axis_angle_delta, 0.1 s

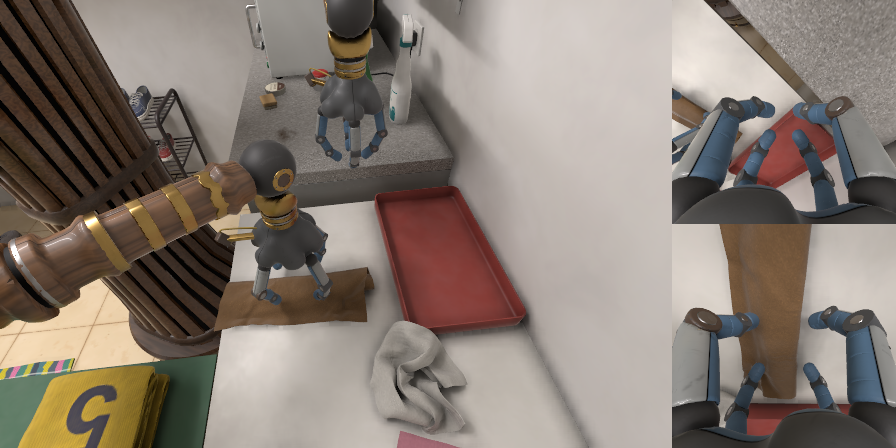R 609 -143 867, 1 -1 -100, 34 94 0, 100, tips 0 -60 179, 59 0 179, 0 59 179, -59 0 179. L 643 136 998, 0 0 -100, -42 91 0, 43, tips 0 32 179, 31 0 178, 0 -31 179, -32 0 179. Base. Camera 834 -444 1419, -26 62 -74, 94 33 -5

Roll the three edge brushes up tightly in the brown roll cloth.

right position: 0.0 0.0 0.0; gripper: 10.0; index: 0.0 0.0 0.0; middle: 0.0 0.0 0.0; ring: 0.0 0.0 0.0
left position: 0.0 0.1 0.1; thumb: 0.0 0.0 0.0; index: 0.0 0.0 0.0; middle: 0.0 0.0 0.0; ring: 0.0 0.0 0.0
base: 0.0 0.0 0.0
